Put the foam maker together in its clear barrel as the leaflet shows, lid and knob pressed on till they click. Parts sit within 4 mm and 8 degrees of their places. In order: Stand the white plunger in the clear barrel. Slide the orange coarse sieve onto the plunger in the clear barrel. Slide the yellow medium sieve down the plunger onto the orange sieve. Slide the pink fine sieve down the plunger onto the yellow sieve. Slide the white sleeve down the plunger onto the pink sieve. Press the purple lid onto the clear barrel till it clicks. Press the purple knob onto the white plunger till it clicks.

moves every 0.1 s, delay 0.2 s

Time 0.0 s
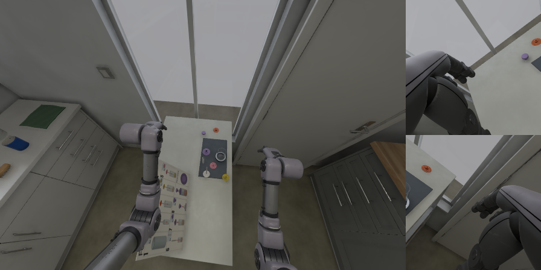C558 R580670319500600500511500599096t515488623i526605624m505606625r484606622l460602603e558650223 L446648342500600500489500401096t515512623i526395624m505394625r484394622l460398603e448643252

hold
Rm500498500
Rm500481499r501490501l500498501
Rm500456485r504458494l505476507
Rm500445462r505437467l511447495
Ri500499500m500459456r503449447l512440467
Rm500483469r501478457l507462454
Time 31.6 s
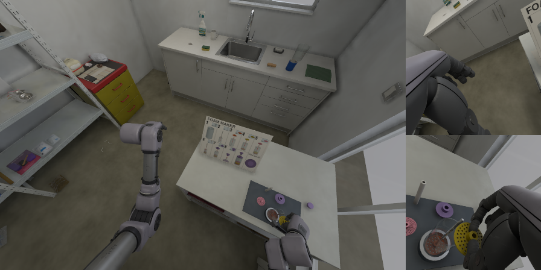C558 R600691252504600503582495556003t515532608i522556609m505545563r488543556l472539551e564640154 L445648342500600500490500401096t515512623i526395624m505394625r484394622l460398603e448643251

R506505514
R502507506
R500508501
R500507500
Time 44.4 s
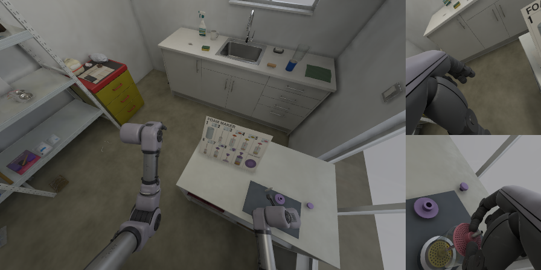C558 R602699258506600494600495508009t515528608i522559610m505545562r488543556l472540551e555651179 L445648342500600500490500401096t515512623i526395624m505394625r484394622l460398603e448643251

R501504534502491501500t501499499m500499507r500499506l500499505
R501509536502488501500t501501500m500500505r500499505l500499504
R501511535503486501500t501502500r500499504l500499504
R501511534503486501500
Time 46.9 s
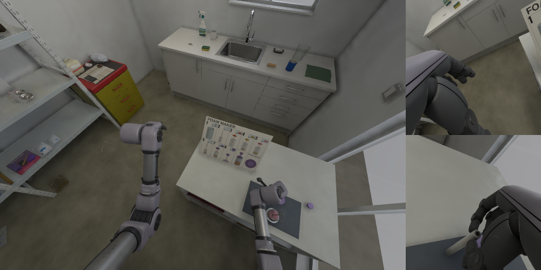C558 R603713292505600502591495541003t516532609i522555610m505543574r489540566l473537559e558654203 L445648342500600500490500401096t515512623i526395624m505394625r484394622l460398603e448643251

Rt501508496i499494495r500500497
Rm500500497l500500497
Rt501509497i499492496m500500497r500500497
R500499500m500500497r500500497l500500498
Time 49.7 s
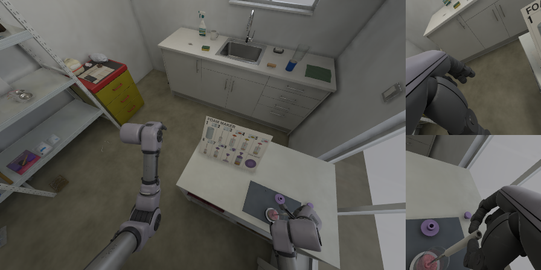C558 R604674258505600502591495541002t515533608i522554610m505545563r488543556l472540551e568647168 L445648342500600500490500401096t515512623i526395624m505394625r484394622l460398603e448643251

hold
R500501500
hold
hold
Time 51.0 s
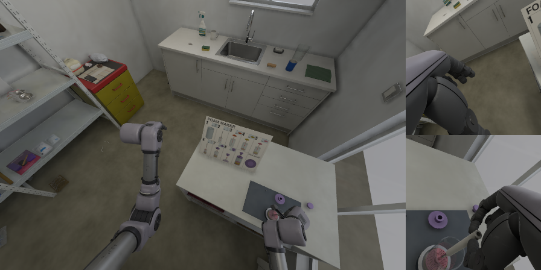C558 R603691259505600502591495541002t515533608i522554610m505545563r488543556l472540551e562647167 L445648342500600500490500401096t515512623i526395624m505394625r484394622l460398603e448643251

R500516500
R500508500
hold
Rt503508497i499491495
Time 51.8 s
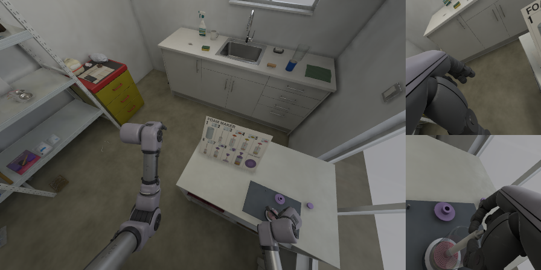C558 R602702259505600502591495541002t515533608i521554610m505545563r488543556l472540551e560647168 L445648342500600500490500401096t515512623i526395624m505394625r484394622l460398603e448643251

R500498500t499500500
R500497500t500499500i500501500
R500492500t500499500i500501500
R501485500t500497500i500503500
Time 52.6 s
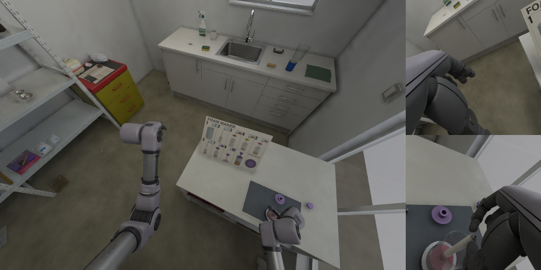C558 R603696259505600502591495540008t515529608i522559610m505545563r488542556l472540551e561647168 L445648342500600500490500401096t515512623i526395624m505394625r484394622l460398603e448643251

R519513522500512501500t500494500m500500505r500500504l500500504
R519522522500514500500t500498500r500500503
R516527520500515501500m500501502
R515529518500516501500t500501500
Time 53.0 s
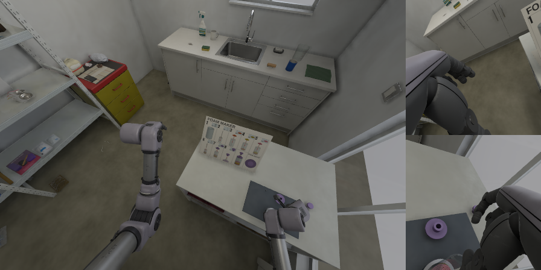C558 R610694267504600502596496528026t515517609i523573609m505543572r489540564l473538558e567650178 L445648342500600500490500401096t515512623i526395624m505394625r484394622l460398603e448643251

R514532517499516500500
R513535516499515500500
R511537514500512500500
R510535510500509500500
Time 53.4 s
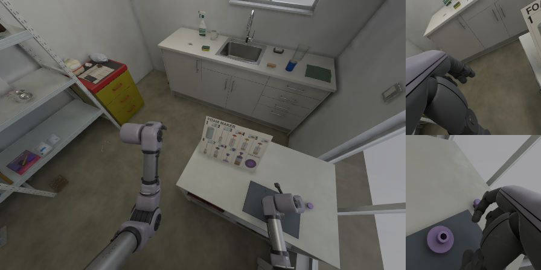C558 R616707275503600500600497505027t515517609i523575609m505544574r489540566l473538559e568652194 L445648342500600500490500401096t515512623i526395624m505394625r484394622l460398603e448643251

R506529506500506500500
R502519503
R500511500
hold
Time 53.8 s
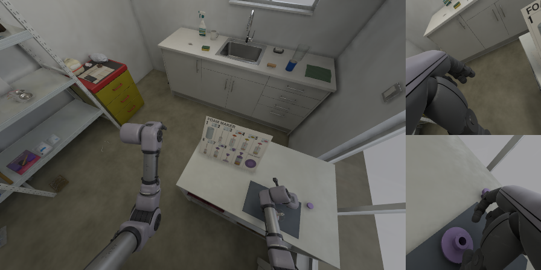C558 R620721280503600499600497491027t515517609i523575609m505544574r489540566l473538559e568652207 L445648342500600500490500401096t515512623i526395624m505394625r484394622l460398603e448643251

hold
hold
R500505499t500505500i500497500
R501510499t500506500i499495500
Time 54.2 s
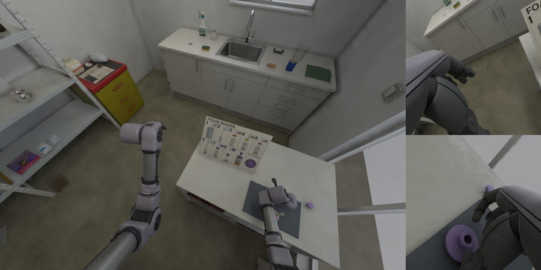C558 R620724280503600500599497490027t515517609i523575609m505544574r489540566l473538559e568652209 L445648342500600500490500401096t515512623i526395624m505394625r484394622l460398603e448643251

R501512499
R500510500t500503500i499495500
R500508500i499495500
R500505501t500501500
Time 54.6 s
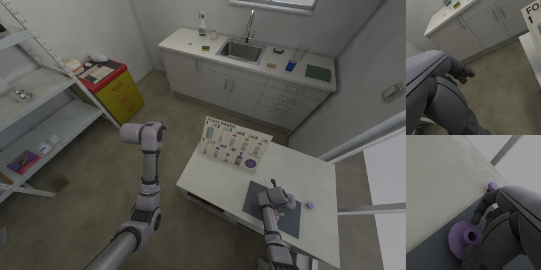C558 R621728279503600499599497490019t515523609i523570609m505544574r489540566l473538559e568652210 L445648342500600500490500401096t515512623i526395624m505394625r484394622l460398603e448643251

R500502500t500502500i499495500
Rt500503500i499495500
Rt500503500
Rt500503500i500501500
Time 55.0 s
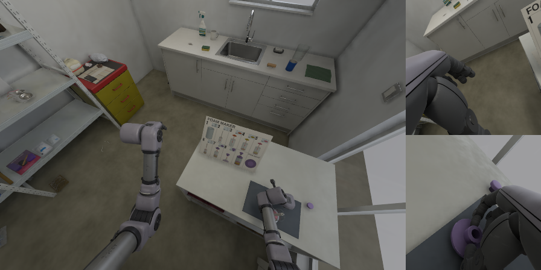C558 R621730280503600500599497490013t515525608i522564609m505544574r489540566l473538559e567652211 L445648342500600500490500401096t515512623i526395624m505394625r484394622l460398603e448643251

Rt500504500
Rt501503499i500495498m500500499
Rt501506498i499489496m500500497r500500497l500500497
R500501500t501509496i499485493
Rt501510496i499488494m500500497r500500497
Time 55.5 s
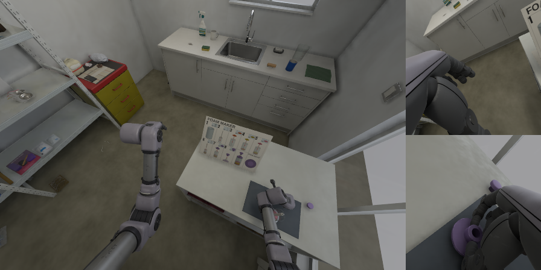C558 R621730280503600500599497490010t515529608i522564610m505544574r489540566l473538559e567652211 L445648342500600500490500401096t515512623i526395624m505394625r484394622l460398603e448643251

Rt502512496i499488494m500500497r500500497l500500498
R500499500m500500497l500500498
R500492500m500500497r500500497l500500498
R500483500
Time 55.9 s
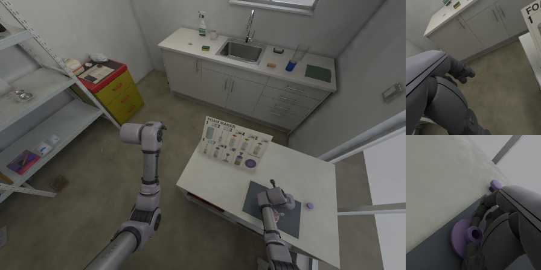C558 R621730280503600500599497490010t515528608i522561609m505544570r489540562l473538556e567652211 L445648342500600500490500401096t515512623i526395624m505394625r484394622l460398603e448643251

R500470500m500500497r500501497l500501498
R500461500500499500500
R499458498500494500500m500500497r500501498l500501498
R498459495500489500500
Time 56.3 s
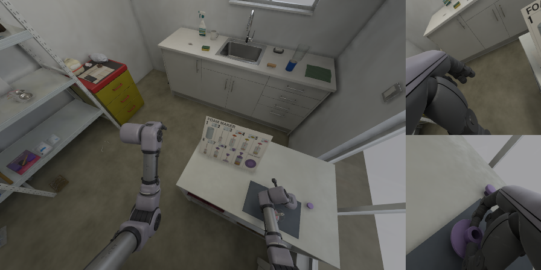C558 R620722280503600500599497490009t515528608i522561610m505544567r489540559l473538554e568652207 L445648342500600500490500401096t515512623i526395624m505394625r484394622l460398603e448643251

R496466492500486500500m500501498r500501499l500501498
R495471492500484500500
R494477491500483500500
R494479490500483500500r500501499
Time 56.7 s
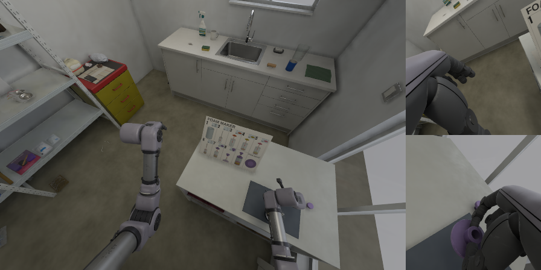C558 R619705278503600501600497504010t515528608i522561610m505544564r488541557l472539552e571652197 L445648342500600500490500401096t515512623i526395624m505394625r484394622l460398603e448643251

R494481489500484501500
R494482488500484501500
R492483486500484500500
R489483483500484500500
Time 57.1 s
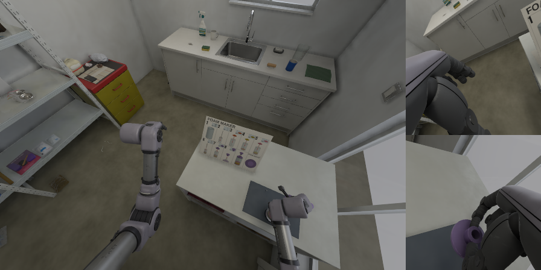C558 R617695273502600501595497531010t515528608i522561610m505545563r488543556l472540551e576649182 L445648342500600500490500401096t515512623i526395624m505394625r484394622l460398603e448643251

R487484480500486500500
R487487478500488500500
R489495481500492500500
R493504489
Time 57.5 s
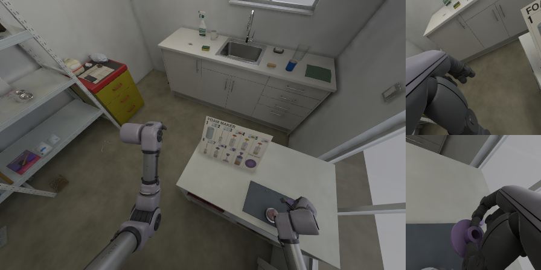C558 R613689266502600502587497550010t515528608i522561610m505545563r488543556l472540551e579645172 L445648342500600500490500401096t515512623i526395624m505394625r484394622l460398603e448643251

R496504496500499501500
hold
hold
hold
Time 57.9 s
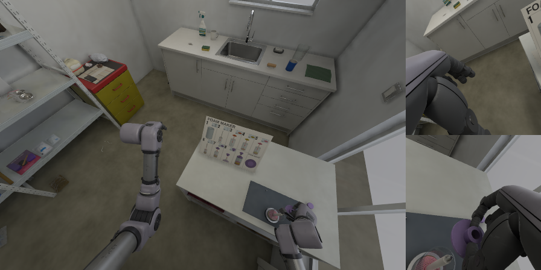C558 R609688261502600502583497556010t515528608i522561610m505545563r488543556l472540551e579642164 L445648342500600500490500401096t515512623i526395624m505394625r484394622l460398603e448643251

R493502498
R486503496
R484505495
R486507496
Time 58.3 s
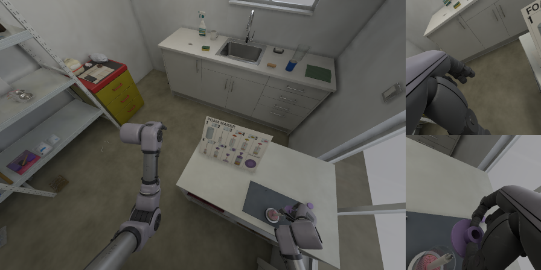C558 R608688260502600502583497556010t515528608i522561610m505545563r488543556l472540551e578642163 L445648342500600500490500401096t515512623i526395624m505394625r484394622l460398603e448643251

R492510497
R497512499
R501513500
R500511500
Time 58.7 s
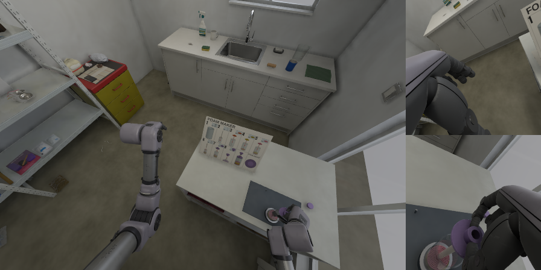C558 R602691258502600502583498556010t515528608i522561610m505545563r488543556l472540551e568644162 L445648342500600500490500401096t515512623i526395624m505394625r484394622l460398603e448643251

R500508500
R500505500
R500505500
R500504500
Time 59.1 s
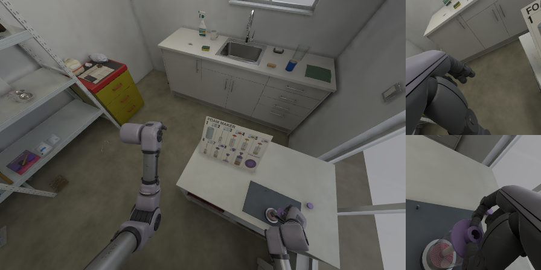C558 R602696258502600502583498556010t515528608i522561610m505545563r488543556l472540551e567644163 L445648342500600500490500401096t515512623i526395624m505394625r484394622l460398603e448643251

R500502500
hold
hold
R500507500
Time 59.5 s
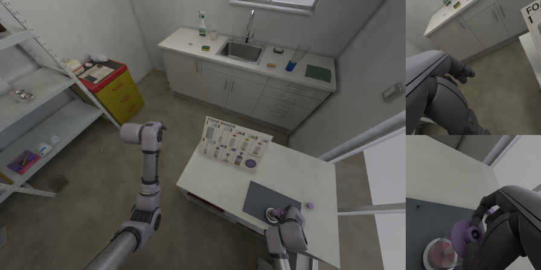C558 R602698258502600502583498556010t515528608i522561610m505545563r488543556l472540551e567645163 L445648342500600500490500401096t515512623i526395624m505394625r484394622l460398603e448643251

R500514500
R500515500
R499513500
R499510499
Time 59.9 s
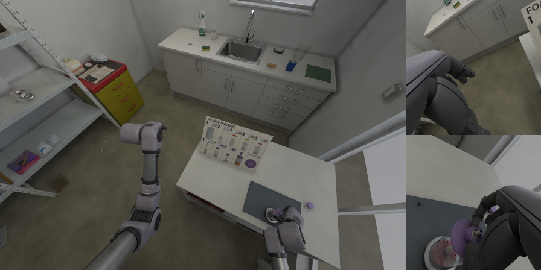C558 R602702258502600502583498556010t515528608i522561610m505545563r488543556l472540551e566645164 L445648342500600500490500401096t515512623i526395624m505394625r484394622l460398603e448643251

R499509499
R499512497
R498515496
R497518494
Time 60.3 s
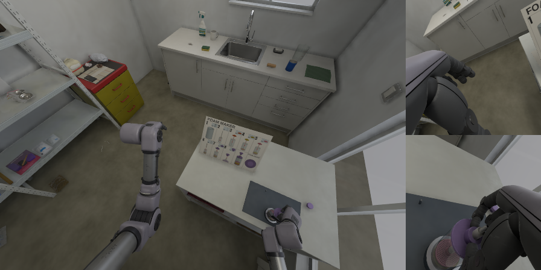C558 R603704259502600503582496557010t515528608i522561608m505545563r488543556l472540551e565645164 L445648342500600500490500401096t515512623i526395624m505394625r484394622l460398603e448643251

R496521494
R496521494
R497520494
R498516495
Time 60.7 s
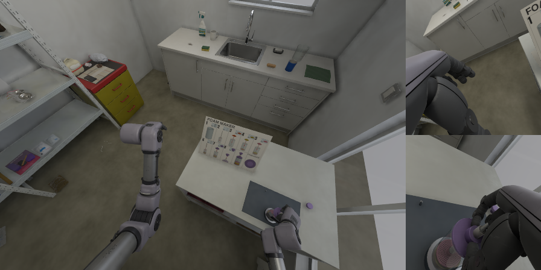C558 R602705259503600505582495557010t515528606i522562607m505545563r488543556l472540551e564645163 L445648342500600500490500401096t515512623i526395624m505394625r484394622l460398603e448643251

R498512496
R499507497
R499504498
R500504499
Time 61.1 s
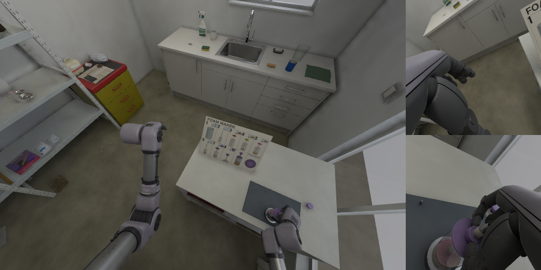C558 R602704259502600504582496557010t515528607i522562607m505545563r488543556l472540551e564645163 L445648342500600500490500401096t515512623i526395624m505394625r484394622l460398603e448643251

hold
R499504498498500500500
hold
hold
